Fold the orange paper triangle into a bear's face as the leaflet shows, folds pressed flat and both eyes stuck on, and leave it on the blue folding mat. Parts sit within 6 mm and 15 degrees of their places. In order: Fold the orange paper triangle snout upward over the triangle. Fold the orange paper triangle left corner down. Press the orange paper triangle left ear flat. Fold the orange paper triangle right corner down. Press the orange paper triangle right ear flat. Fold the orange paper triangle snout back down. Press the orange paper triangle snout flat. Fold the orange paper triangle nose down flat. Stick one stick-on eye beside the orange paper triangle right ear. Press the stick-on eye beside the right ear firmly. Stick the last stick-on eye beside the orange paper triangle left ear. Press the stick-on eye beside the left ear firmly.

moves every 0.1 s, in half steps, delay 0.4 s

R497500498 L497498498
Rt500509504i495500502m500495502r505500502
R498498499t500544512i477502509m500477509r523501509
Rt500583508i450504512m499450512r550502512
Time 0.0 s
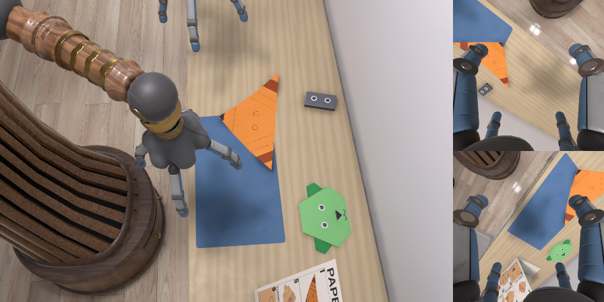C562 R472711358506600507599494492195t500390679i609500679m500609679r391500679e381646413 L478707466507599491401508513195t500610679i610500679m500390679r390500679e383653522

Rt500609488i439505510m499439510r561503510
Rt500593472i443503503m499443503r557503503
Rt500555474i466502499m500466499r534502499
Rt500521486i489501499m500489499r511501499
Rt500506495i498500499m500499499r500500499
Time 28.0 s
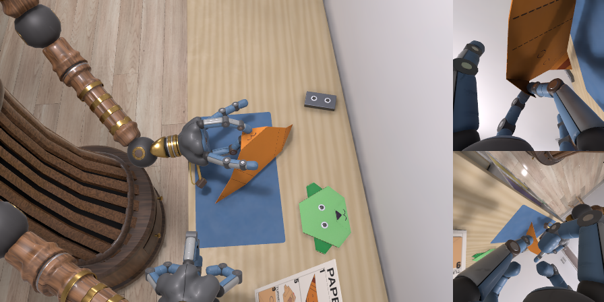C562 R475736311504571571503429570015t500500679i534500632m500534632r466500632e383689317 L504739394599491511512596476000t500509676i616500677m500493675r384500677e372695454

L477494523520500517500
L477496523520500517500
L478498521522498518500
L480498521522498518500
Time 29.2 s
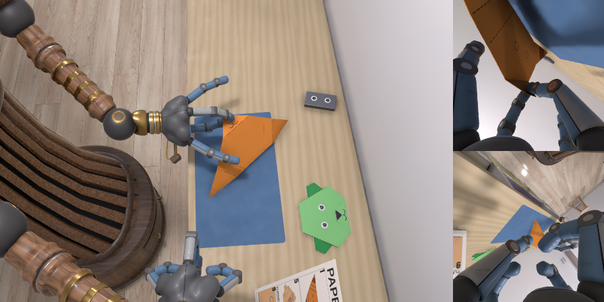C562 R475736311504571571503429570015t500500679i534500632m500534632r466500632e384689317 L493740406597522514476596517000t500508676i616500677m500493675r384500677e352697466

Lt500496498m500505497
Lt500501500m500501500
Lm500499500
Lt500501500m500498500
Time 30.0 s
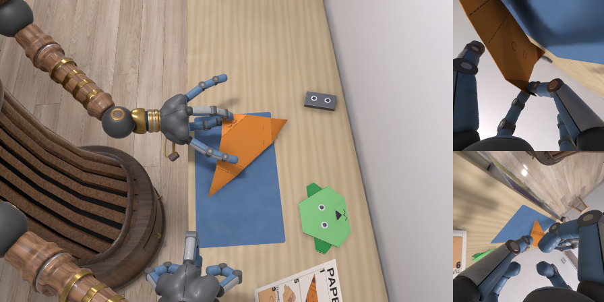C562 R475736311504571571503429570015t500500679i534500632m500534632r466500632e383689317 L492740406596522515475595519000t500510677i616500677m500491676r384500677e351697466

L498496503497514501500t500502501i515500492m500497501r485500492
L498496503495518501500t500504502i517500491m500495502r483500491
L497496505495522501500i521500487m500495502r479500487
L498496503496524502500t500503502i516500489m500496502r484500489
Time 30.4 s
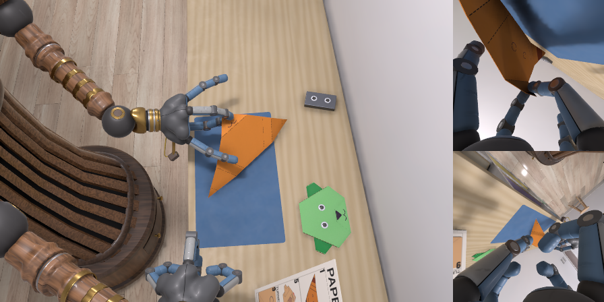C562 R475736311504571571503429570015t500500679i534500632m500534632r466500632e383689317 L492740406597523512475595519001t500511676i616500677m500490675r384500677e350697467

L497498505495526501500i513500490r487500490e477496523
L497498505495528501500i508500493r492500493
L498500503495528501500m500499501
L499500506493528503500i503500498r497500498
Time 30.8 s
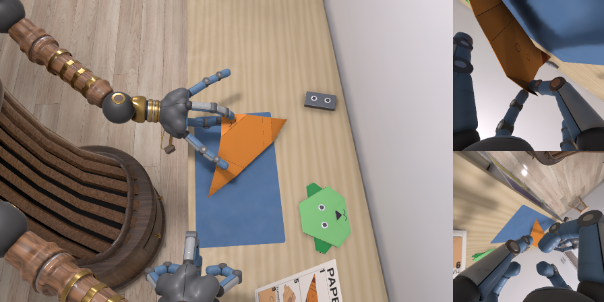C562 R475736311504571571503429570015t500500679i534500632m500534632r466500632e383689317 L492739406597525496476595519010t500515678i637500665m500485677r363500665e343697470

L499500506495526501500
L498496503496520500500
L498498503497514501500
L498500503497512501500
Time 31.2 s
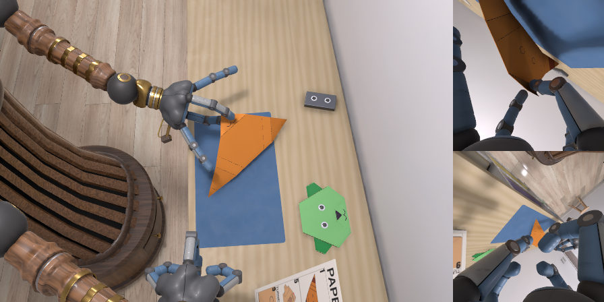C562 R475736311504571571503429570015t500500679i534500632m500534632r466500632e384689317 L492740406593527475478596520013t500516679i645500658m500484679r355500658e339696475

L499500502497512501500
L499498502497512501500
L498500503497510501500
L498500503497510501500
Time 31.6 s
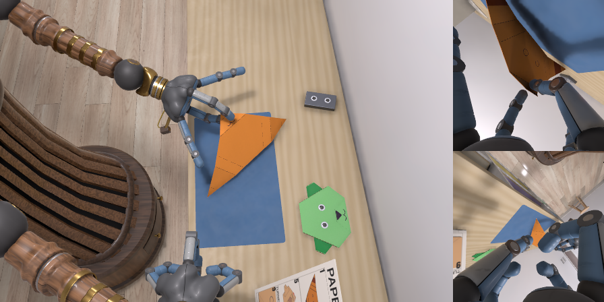C562 R475736311504571571503429570015t500500679i534500632m500534632r466500632e384689317 L492739406589526462481596520013t500516679i646500657m500484679r354500657e341696482

L498500503497512501500
L499498502497512501500
L498498503497512501500
L498498503497514501500
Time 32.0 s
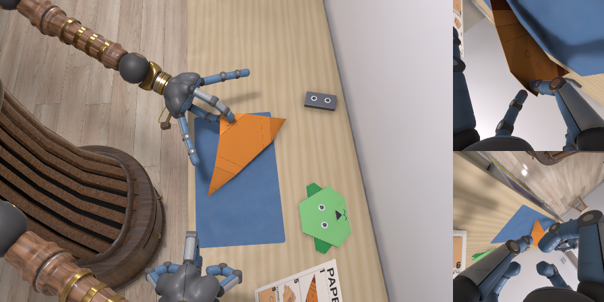C562 R475736311504571571503429570015t500500679i534500632m500534632r466500632e384689317 L492740406585526455481596520013t500516679i646500657m500484679r354500658e346695491

L498500503497514501500
L500500504497514501500
L500502504495518501500
L500502504495520501500
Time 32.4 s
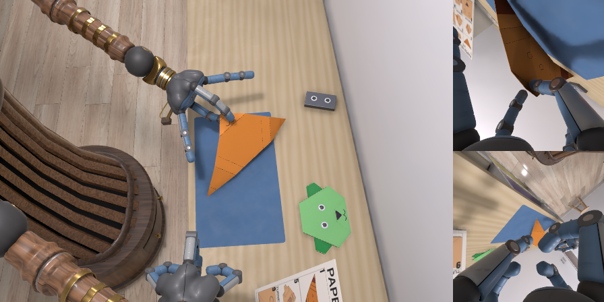C562 R475736311504571571503429570015t500500679i534500632m500534632r466500632e384689317 L492739406580525446483596520013t500516679i646500657m500484679r354500658e354692502

L500502504497518501500
L500502504497514501500
L499498502497508501500
hold
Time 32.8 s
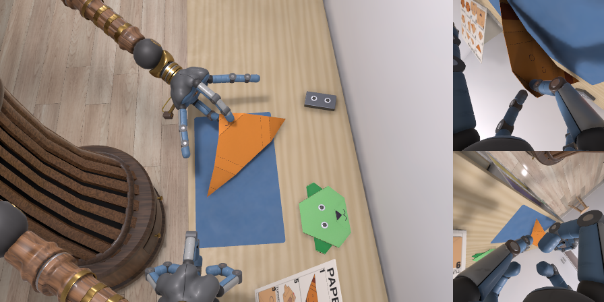C562 R475736311504571571503429571015t500500679i534500632m500534632r466500632e383689317 L492740406572524435484597519013t500516679i646500657m500484679r354500658e365687513

hold
Lt500497500m500503500
Lt500495500m500505500
Lt500495500m500505500
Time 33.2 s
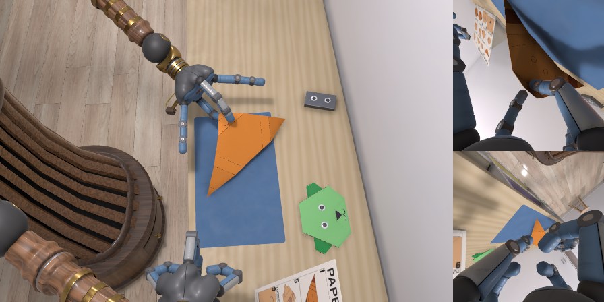C562 R475736311504571571503429571015t500500679i534500632m500534632r466500632e383689317 L492740406567524430485597518013t500516679i646500657m500484679r354500658e371684518

R499498502 Lt500495500m500506500
Lt500495500m500506500
hold
Lt500495498i499500501m500507496r501500501
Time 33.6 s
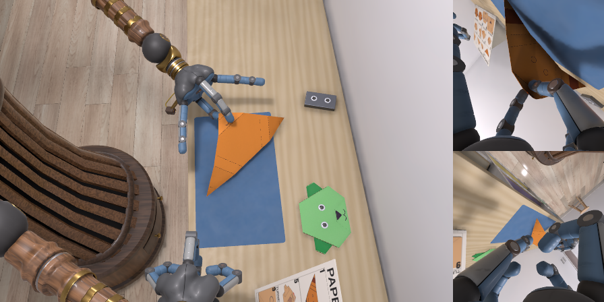C562 R475736311504571571503429570015t500500679i534500632m500534632r466500632e383689317 L492740406567524430485597518005t500512679i646500657m500487679r354500658e371684518

Lt500491494i493500506m500514491r507500506
Lt500488491m500519487
Li492500506m500518488r508500506
Lt500488493i492500506r508500506
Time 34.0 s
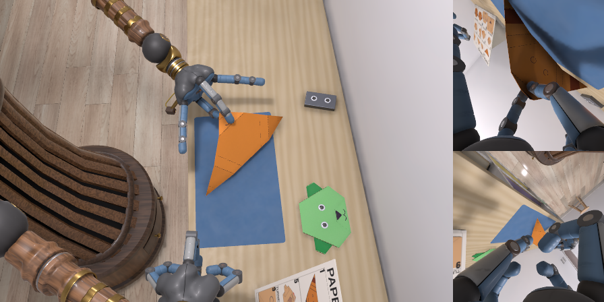C562 R475736311504571571503429571015t500500679i534500632m500534632r466500632e383689317 L492740406567524430485597518000t500508680i646500658m500491680r354500658e371684518

Li492500506r508500506
L497496501i492500505r508500505
L494486491502490501500i492500505r508500505
L492476483501482503500i492500505r508500505
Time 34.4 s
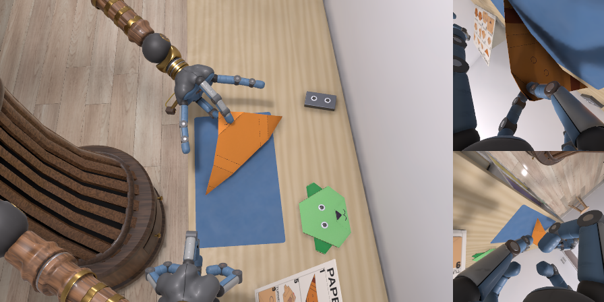C562 R475736311504571571503429571015t500500679i534500632m500534632r466500632e383689317 L492740406567524430485597518000t500508678i637500665m500493678r363500665e371684518

L490478478500478504500i492500505r508500505
L492486479501476505500i491500505r509500505
L492490479502476504500
L494494480501478505500e453524427
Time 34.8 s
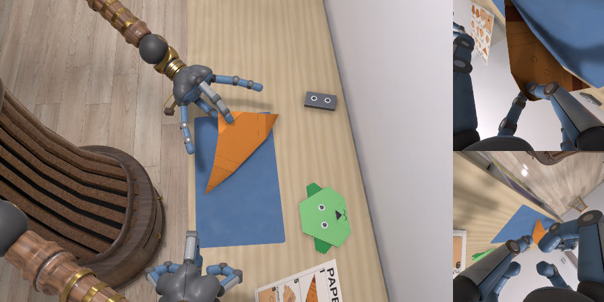C562 R475736311504571571503429571015t500500679i534500632m500534632r466500632e383689317 L492738404572525435482597518000t500507678i627500671m500492679r373500671e366687514

L494494480500478504500i496500501r503500501e467518435
L494494480501478503500e475514441
L495492481502478504500i497500501r503500501e484512446
L492494474503472507500e493512442
